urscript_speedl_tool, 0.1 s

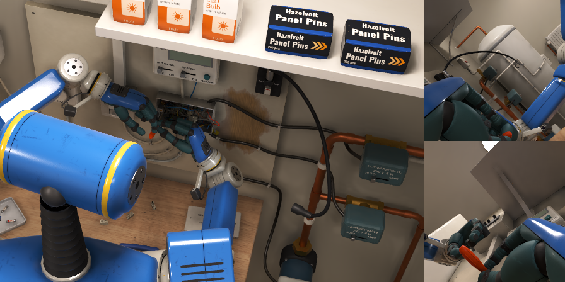R -50 1207 1227, -93 -19 31, 19 -98 -5, 0, tips 17 36 125, 18 55 126, 6 45 63. L -80 1183 1187, 46 88 -10, -86 47 20, 9, tips 15 -29 124, 16 -64 125, 6 -43 75. Camera 1515, 4 71 70, 100 -6 0

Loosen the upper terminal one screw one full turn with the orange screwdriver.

speedl(in_tool([0.000, 0.000, 0.000, 0.00, 0.00, 0.00]), a=5) # right
rq_move(255) # right
set_thumb([0.000, 0.000, 0.000]) # right
set_index([0.000, 0.000, 0.000]) # right
set_middle([0.000, 0.000, 0.000]) # right
speedl(in_tool([-0.019, -0.002, 0.025, 0.00, 0.00, 0.00]), a=5) # left
rq_move(230) # left
set_thumb([0.000, 0.000, 0.000]) # left
set_index([0.000, 0.000, 0.000]) # left
set_middle([0.000, 0.000, 0.000]) # left
